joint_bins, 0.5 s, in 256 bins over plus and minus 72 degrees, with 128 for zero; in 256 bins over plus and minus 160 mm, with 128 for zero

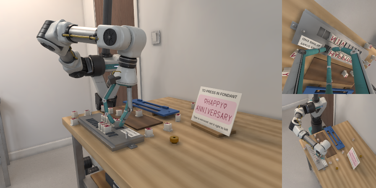R joints 134 28 -128 62 -58 96 22, 678 -218 43, -23 -11 -97, -97 -1 23, 26, tips 0 -19 200, 17 10 200, -16 10 199. Torso joints 143. Camera 1302 -502 268, -84 52 -19, 53 85 -4

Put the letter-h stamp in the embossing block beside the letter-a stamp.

131 146 138 151 118 111 137 32 128 128 128 128 128 128 128 128 128 128
